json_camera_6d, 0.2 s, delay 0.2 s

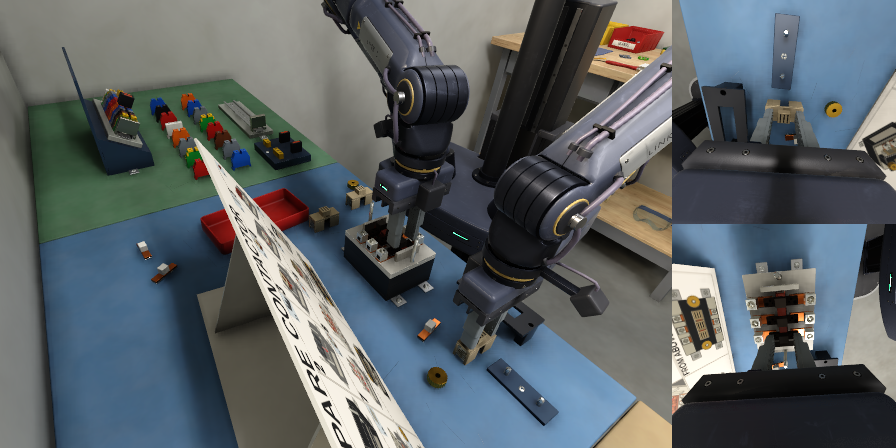R 106 17 614, -5 79 61, 83 -30 46, 27. L 199 149 535, -5 79 61, -83 31 -46, 31. Camera 479, 5 -79 -61
{"right": {"position": [0.106, 0.017, 0.614], "rotation": [-0.549, -0.535, 0.642, 0.835, -0.303, 0.460], "gripper": 0.027}, "left": {"position": [0.199, 0.149, 0.535], "rotation": [0.552, 0.533, -0.641, -0.832, 0.306, -0.463], "gripper": 0.031}}

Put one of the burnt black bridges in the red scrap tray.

{"right": {"position": [0.105, 0.023, 0.618], "rotation": [-0.541, -0.539, 0.646, 0.839, -0.299, 0.454], "gripper": 0.010}, "left": {"position": [0.199, 0.149, 0.535], "rotation": [0.552, 0.532, -0.642, -0.832, 0.305, -0.463], "gripper": 0.031}}
